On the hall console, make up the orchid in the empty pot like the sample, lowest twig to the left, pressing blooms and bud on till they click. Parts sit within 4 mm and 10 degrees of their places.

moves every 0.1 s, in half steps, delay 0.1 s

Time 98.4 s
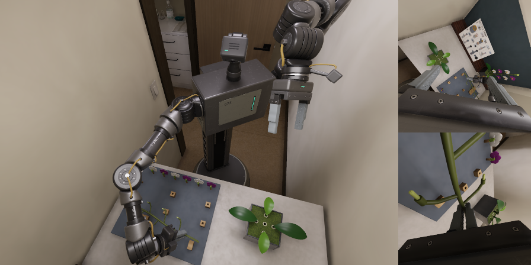C553 R473738283559572536541434563006e425659317 L554605324490577437419457460110e600567418

R559454515530524514500e510478495
R558456517530524514500e511478494
R558456517529524515500e512484492
R558454517529524515500e512482492
R558456517529524515500
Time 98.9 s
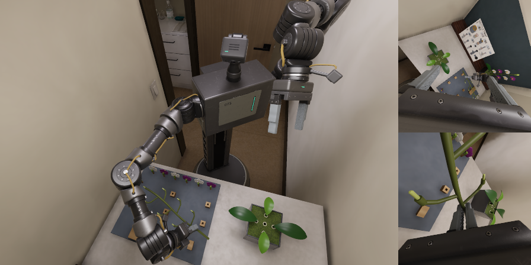C553 R485728287558570542559429538006e427656316 L554605323491577437419457460110e600567418

R559458515530524514500
R559460512530524514500e521488489
R560466511530524514500
R561472507529524515500
R563478505529524515500
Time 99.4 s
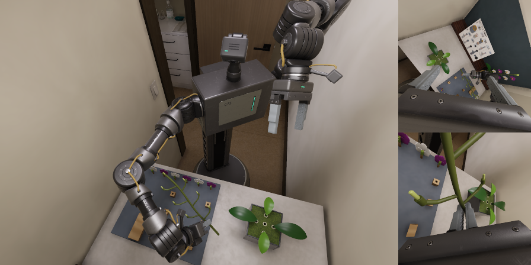C553 R501717290558566548574432504006e433653313 L554605323490577437419457460110e600567418

R564482504529524515500
R565484502530524514500
R564484501529524513500
R564484501528524514500e536510487
R564484501529524515500e533502487
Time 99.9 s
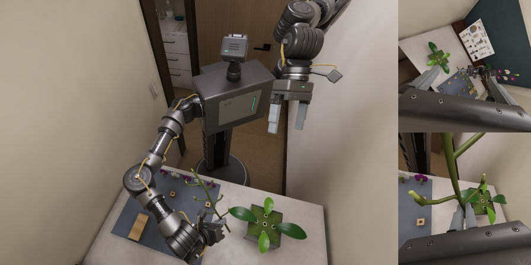C553 R517713291560561552579446472006e442656309 L554605323490577437419457460110e600567418

R565484502529524515500e535506488 Le500498500
R565484502529524515500
R567484501528524514500
R571492502528524514500
R575492503525522511500
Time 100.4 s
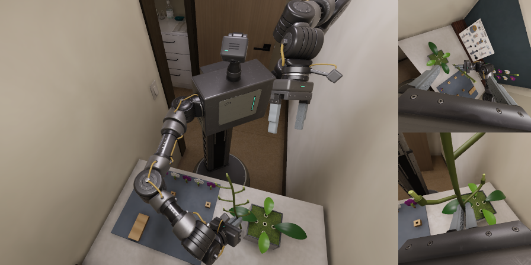C553 R533709291563556553577466445006e453659306 L554605324490577437419457460110e600566418

R580496504522520512500
R583502507520518510500
R584506508519516509500
R581510508517514508500
R571516505513512506500
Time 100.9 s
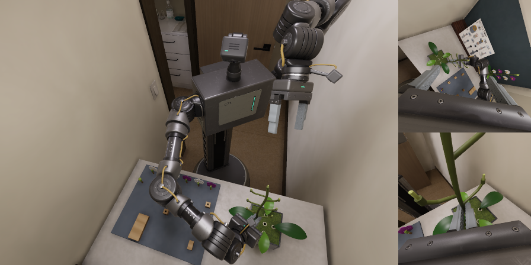C553 R553709293566552554569485429006e467665304 L554605323490577437419457460110e600566418

R555524504509508505500
R537532504506506503500
R521538503
R511540502
R506536503
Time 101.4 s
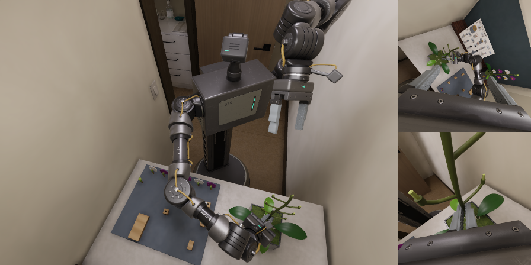C553 R564717294567551553565492425006e475670305 L554605323490577437419457460110e600566418

R503534503
R501530501
R503524500
R500518500
R500514500
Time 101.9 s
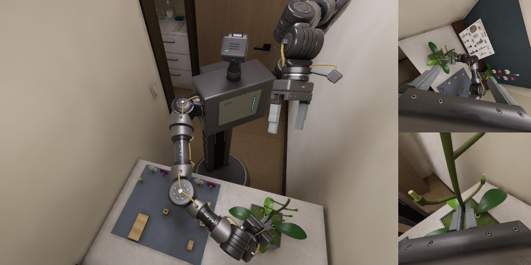C553 R565724294568551553565492425006e477674305 L554605323490577437419457460110e600566418

R500508500
R500504500
hold
hold
hold
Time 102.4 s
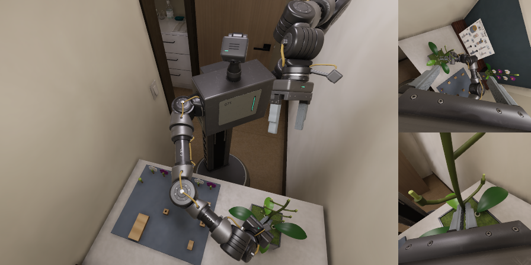C553 R565726294568551553565492425006e477674305 L554605323490577437419457460110e600566418

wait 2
R501502501
R501504501
R501508501
R500510500
R499512501
R500512500
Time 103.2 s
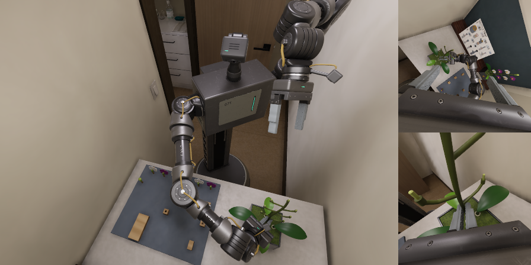C553 R565728294568551553565492425006e477675305 L554605323490577437419457460110e600566418

R500512500
R500514500
hold
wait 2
R501512501
R501508501
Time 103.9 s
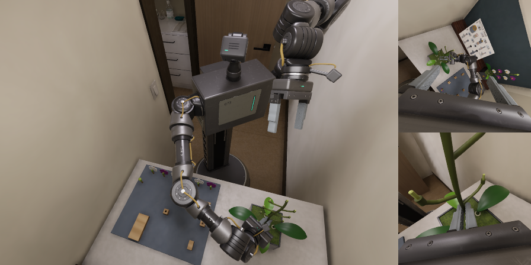C553 R565728294568550553565491425006e478675305 L554605324490577437419457461110e600566418

R501500501
R500492500
R500482500
R499474499
R497478500
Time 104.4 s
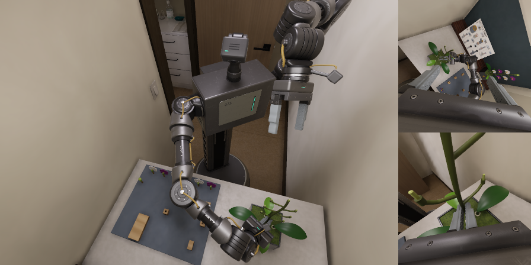C553 R565726294568551553565492425006e477674305 L555605323490577437419457460110e600567418

R497486500
R499498499
R500504497
R499508499
R500506500
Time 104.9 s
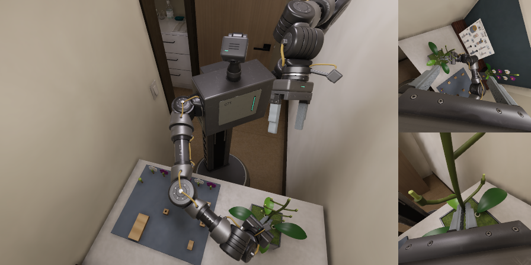C553 R565724294568551553565492425006e476673305 L554605323490577437419457460110e600566418

hold
hold
hold
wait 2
R499502501
R499504501
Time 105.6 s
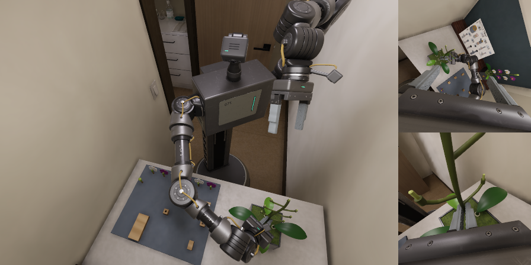C553 R565725294568551553565492425006e476673305 L554605323490577437419457460110e600566418

R500506500
R500508500
R500512500499500501500
R500514500
R500512500
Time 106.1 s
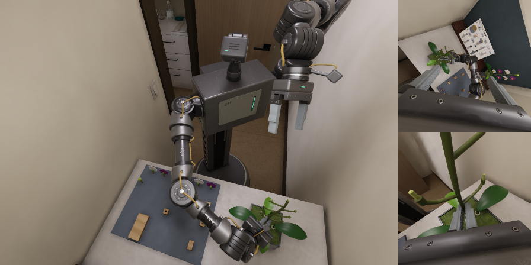C553 R564727294567552553565492425006e477674305 L554605323490577437419457460110e600566418

R500510500
R500508500
R499508499
R499506499
hold
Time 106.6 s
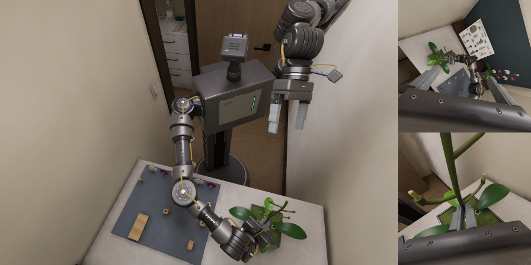C553 R565729294568551553565492425006e478676306 L555605324490577437419457460110e600566418

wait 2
R497504500
R497510500
R497520500
R499526499
R499528499
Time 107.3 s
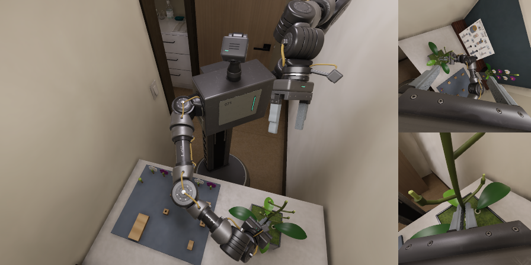C553 R565731294568551553565491425006e478677306 L554605324490577437419457460110e600566418

R499526499
R496522499
R496516499
R496512499
R496510499
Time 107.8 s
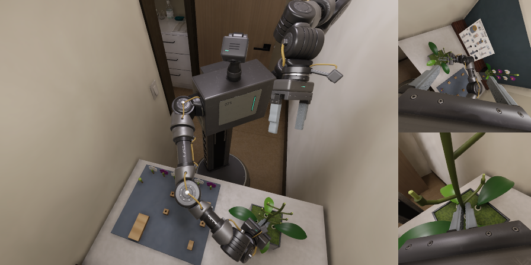C553 R565737294568551553565491425006e480679306 L555605324490577437419457460110e600566418

hold
R496504499499500501514
hold
hold
hold
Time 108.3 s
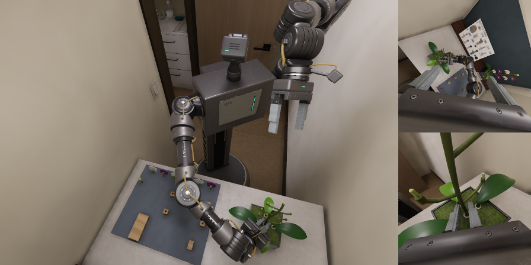C553 R564738293568552552565491425020e480679306 L554605323490577437419457460110e600566418

R501498501
R499496499
R494494495
R487490488 L500500500
R478484486
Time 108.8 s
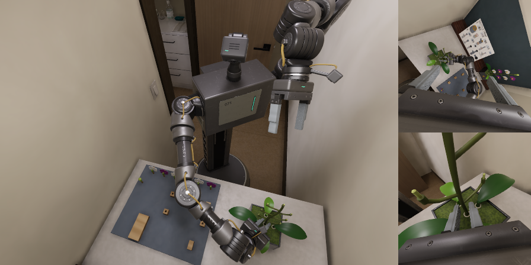C553 R564737293567552553565491425020e480679306 L554605324490577437419457460110e600566418

R469474483
R461470489
R453464498
R444460506
R431458516
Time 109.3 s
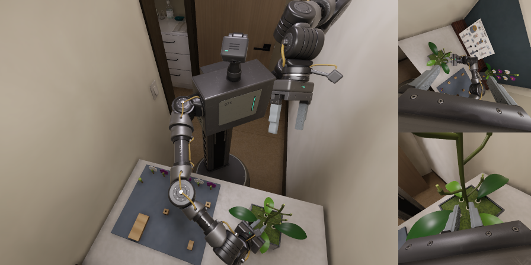C553 R556731290567552552565491425020e473675305 L555605323490577437419457460110e601566418

R421460526
R410466537
R403470542
R399474544e386492534
R400476542503500500500
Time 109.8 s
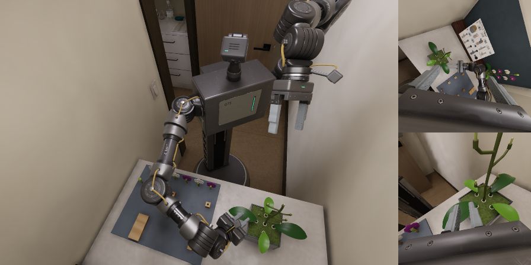C553 R533722298568552552565491424020e442673310 L554605323490577437419457460110e601566418

R410478540
R423482535
R442486526
R464490516
R485494508
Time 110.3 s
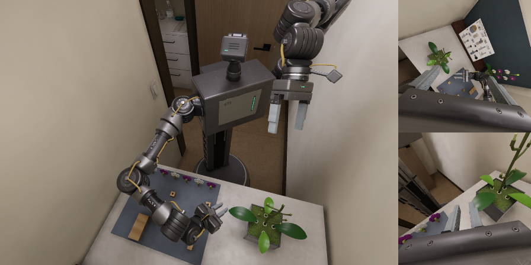C553 R515717306568552552565492424020e426672317 L554605323490577437419457460110e601566418

hold
R500500500
hold
hold
hold
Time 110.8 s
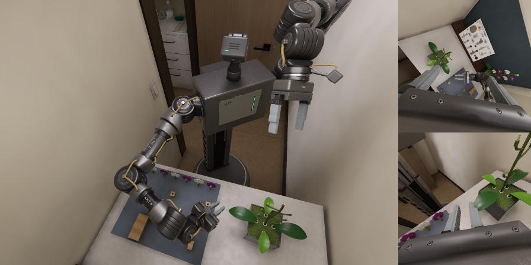C553 R513717306568552553565492424020e424671319 L554605323490577437419457460110e601566418

R501498501
R501490501e500488500 L500490500e500490500
R501472501e500470500 L500472500e500472500
R500456500e500454500 L501456501e500456500
R500450500e500450500 L500450503e500452500
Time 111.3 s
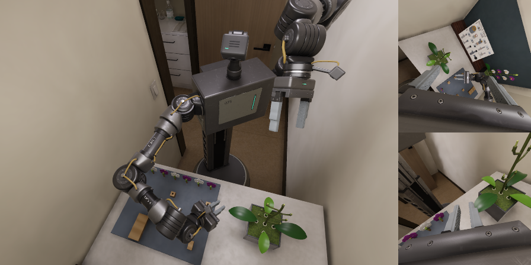C553 R513713306568552553565492424020e424669319 L554601323490577437419457460110e600564418

R500454500e500454500 L500454503e500454500
R500466500e500464500 L500464500e501462499
R500484500
hold
hold
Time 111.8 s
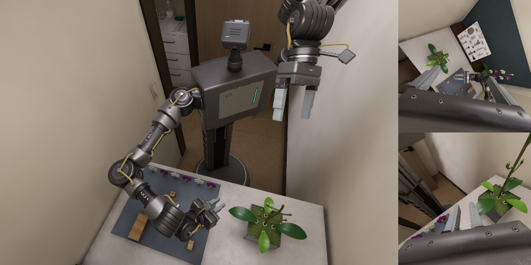C553 R513705306568552553565492424020e424659318 L554593323490577437419457460110e601555418

hold
hold
hold
R501500501
R503502505
R506506511503500497500 L500500500
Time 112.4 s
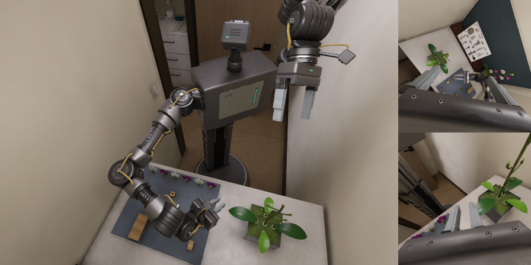C553 R513705307568552553565492424020e424659318 L554593323490577437419457460110e601555418

R511508518505502497500
R514510526508502497500e496534510
R516512533510502495500e495544514
R518512537512504492500e491550519
R519512541514506491500e486552525
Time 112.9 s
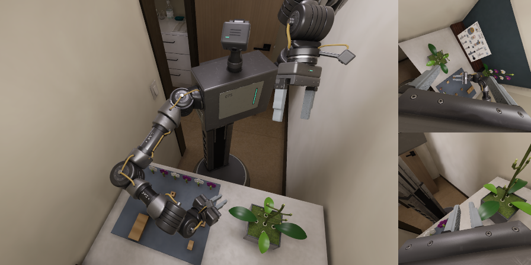C553 R516707312569547554564494423020e423665320 L554593323490577437419457460110e601555418

R518512546515508492500e485558529
R517508547515508492500e482558535
R514506547518510492500e480556541
R510502546518512492500e476554545
R505500545518514492500e473556554
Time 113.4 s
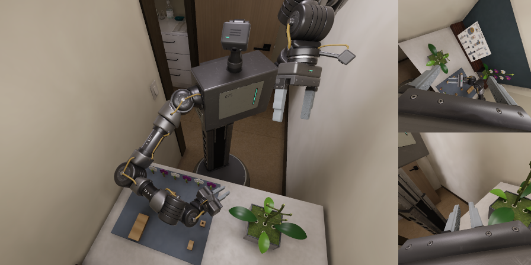C553 R520710322576535555559500419020e419678328 L554593323490577437419457460110e601555418

R501498544518516492500e470554557
R498496541518516495500e471548560
R494494537518516495500e471542560
R492492533515516495500e471534560
R489492530514516496500e471530560
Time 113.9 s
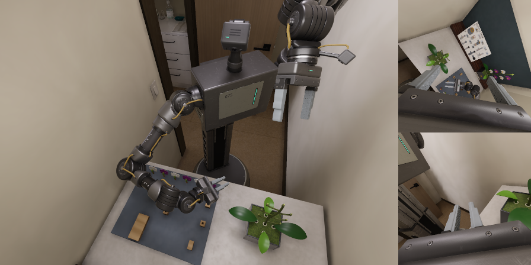C553 R520709334585522548547511412020e411692344 L554593323490577437419457460110e601555418

R487490526514516496500e473524557
R487492523513514498500e476518551
R487492521511512499500e478512545
R488494516510510501500e481508539
R489494512508508500500e485506532
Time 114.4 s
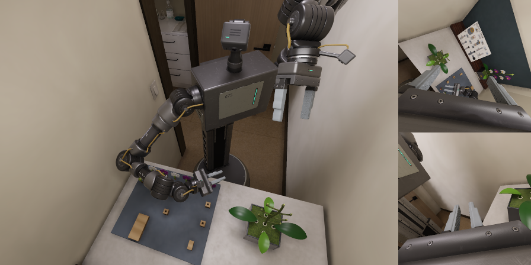C553 R516707339591516539536520409020e405696356 L554593323490577437419457460110e601555418

R492494509506506500500e489504525
R496496504503504500500
R500498503
hold
hold
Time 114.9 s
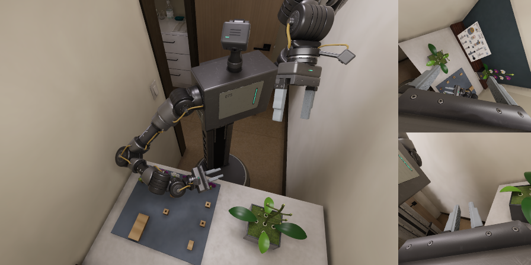C553 R515706341592515536532523408020e403697360 L554593323490577437419457460110e601555418

R500500500
hold
R504500504501502496500
R512500511502504491500e508526521
R518500519504506487500e517544534
R522500523503508481500e524558551
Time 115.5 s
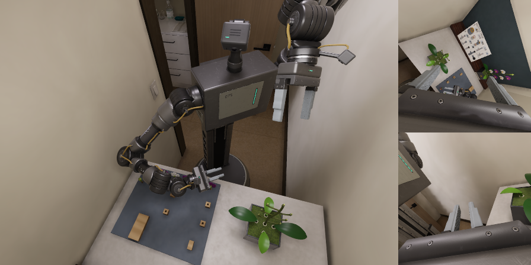C553 R517706343593510534531523408020e405701363 L554593323490577437419457460110e601555418

R524500527504512477500e529568569
R524500530507518474500e536576592
R520500529508524473500e540576614
R511502523511532472500e547570636
R500506518511538475500e551558653
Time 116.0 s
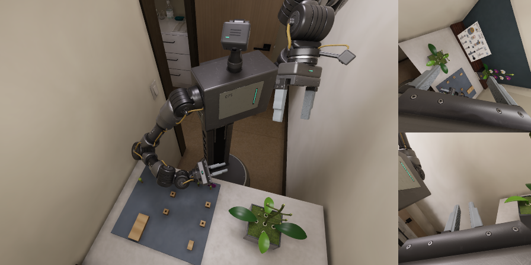C553 R522706349597490520522522405020e411715380 L554593323490577437419457460110e601555418

R489512515513544479500e556544668
R477520511513550485500e561526678
R462526512515552492500e564504681
R451534513517552499500e566482675
R443538516516552503500e568466663
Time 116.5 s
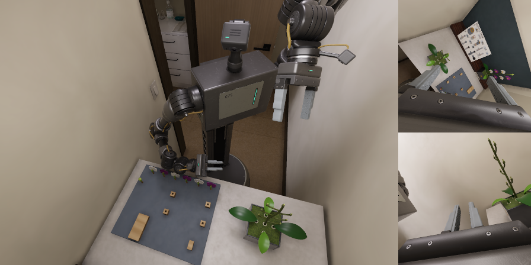C553 R516711352595477479487533406020e425724422 L554593323490577437419457460110e600555418

R440540519516548509500e566454648
R439540523516544512500e562448628
R443534524515538513500e557448605
R449530521513530512500e547452582
R460522518509522511500e536462556
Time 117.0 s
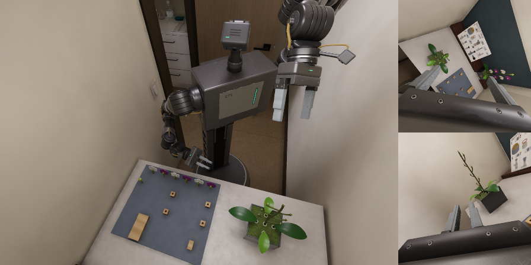C553 R500721358580492441449541425020e442711460 L554593324490577437419457460110e600555418

R472514513505514507500
R488508508503508503500
hold
R500500500
hold
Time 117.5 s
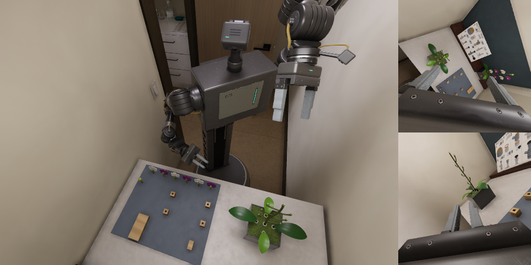C553 R496723359576496435443542430020e446707465 L554593323490577437419457460110e601555418

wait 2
B500500493
B500500482
B500500468
L497500500 B500500456
R497500500 B500500445
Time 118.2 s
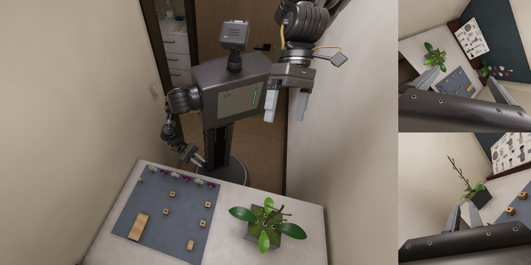C553 R492723362572496431438542433020e447707469 L547593322486577437416457466110e600555415

B500500437
L497500500 B500500430
B500500425
B500500421
B500500421
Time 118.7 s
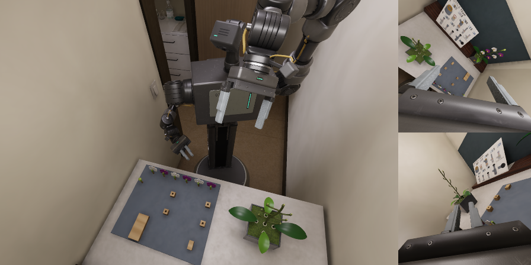C553 R474723373553496415424542451020e456707487 L518593321471577443410457487110e592555399

B500500423
B500500427
B500500432
B500500440
B500500449
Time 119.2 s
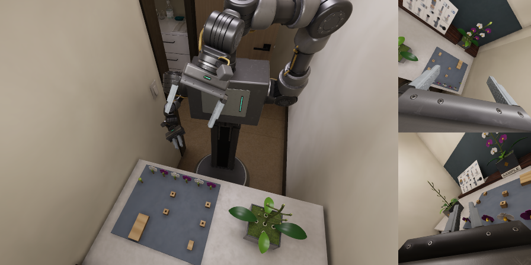C553 R458723390528496404413542473020e473707505 L486593328457577452410457512110e579555383

B500500459
B500500471
R501500499 B500500484
L504500498 B498500495
B492500500
